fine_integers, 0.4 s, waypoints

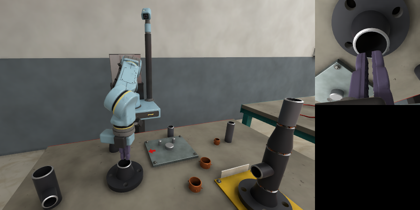R 745 -98 88, 1 -1 -100, -46 -89 0, 6. Base. Camera 1163 -113 406, -91 28 -32, 29 96 0
74515,-9776,8775,30486,-7379,166,609,0,0,0

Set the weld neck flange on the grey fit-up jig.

74926,-10257,7421,30488,-7373,177,804,1,24,0
